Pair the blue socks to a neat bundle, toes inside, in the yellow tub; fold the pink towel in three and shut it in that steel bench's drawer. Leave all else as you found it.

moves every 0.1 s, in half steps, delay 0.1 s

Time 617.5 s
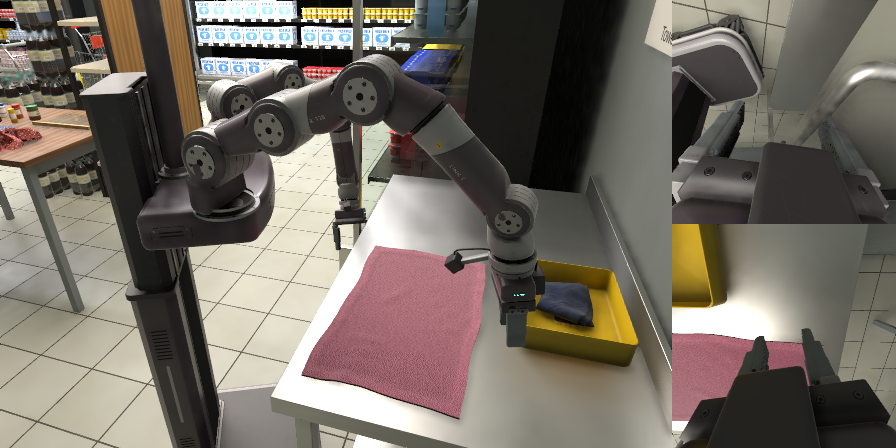C528 R572636401515599499490500401044e512537422 L509702576507590457596482478094e489583590

L456500511502500502500
L443498517501502504500
L427500523501502506500
L413500527503502509500
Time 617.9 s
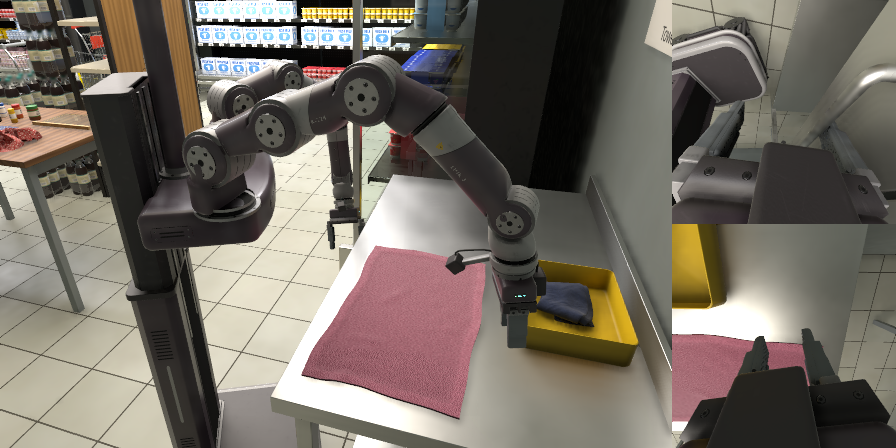C528 R573636401515599499490500401044e511537422 L501702579505591458596484477094e484581594

L404498529504504511500
L402498531504504513500
L402498531502502512500
L402498531502502511500
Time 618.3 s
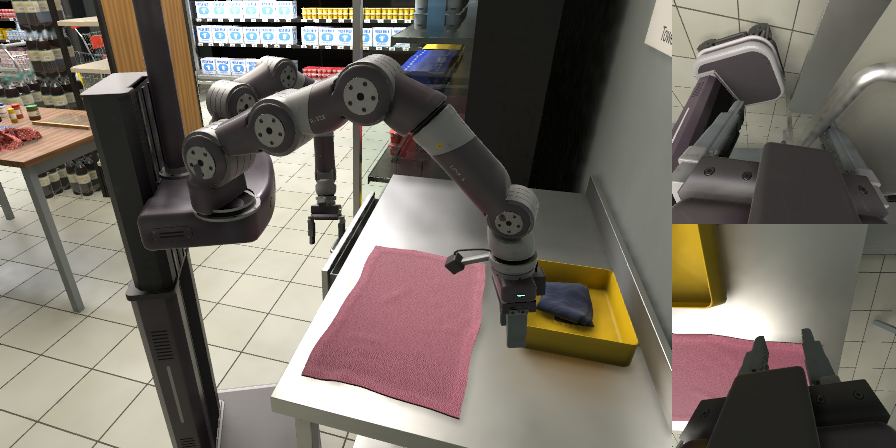C528 R573636401515599499490500401044e511537422 L479701586497592460596491473094e475579603

L404498529504504511500
L406500528502502511500
L411500526
L413500527501502506500
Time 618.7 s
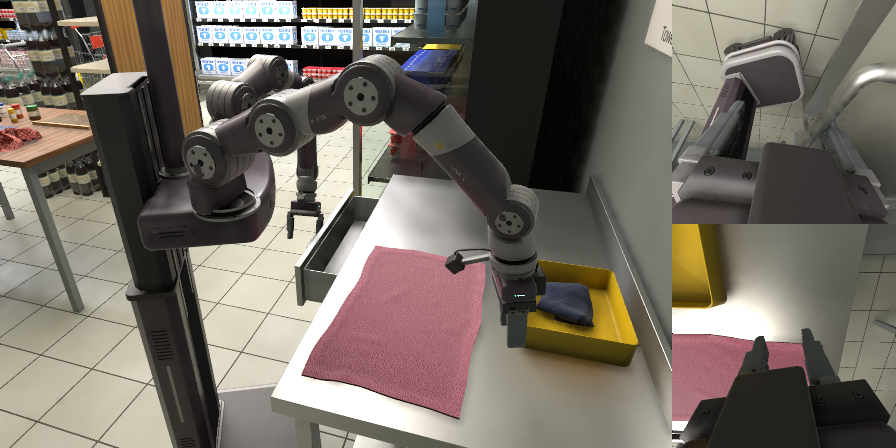C528 R573636401515599499490500401044e512537422 L462700591492592461596496472094e462578611

L417500525
L419500525503502505500
L417500525
L417502525501502504500
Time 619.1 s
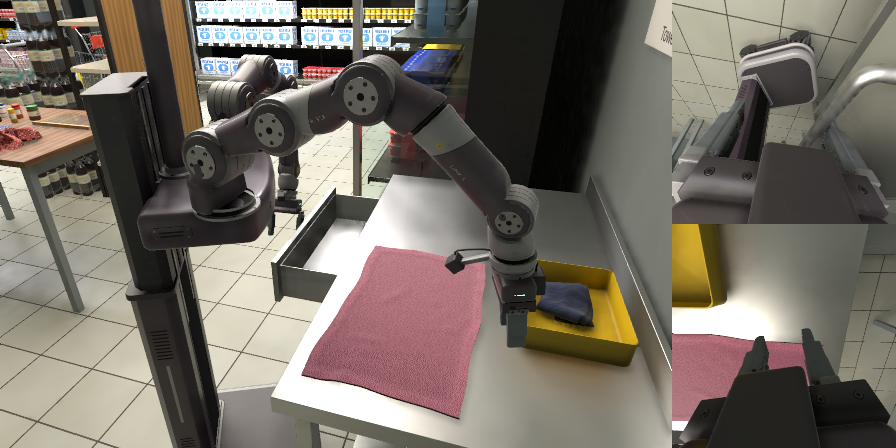C528 R573636401515599499490500401044e512537422 L443700597490592462596498471094e447577616

L421502524
L436500520
L451500514
L472500510
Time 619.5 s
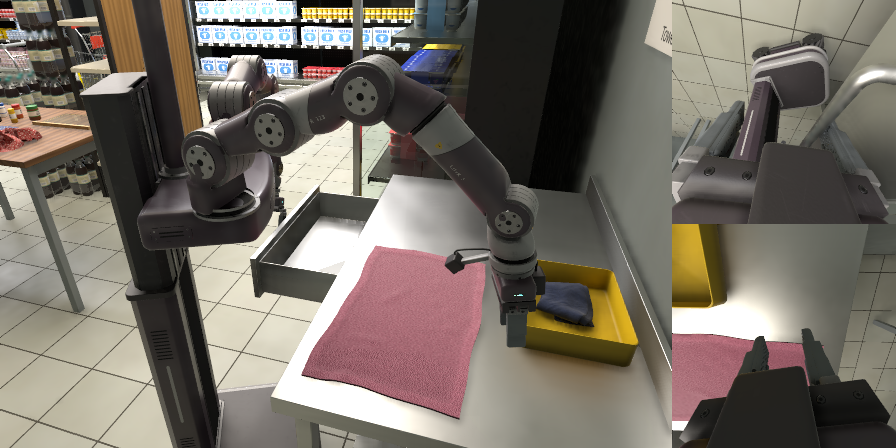C528 R572636401515599499490500401044e512537422 L431700601490592462596499471094e436578618

L487500504502502502500
hold
hold
L501492504
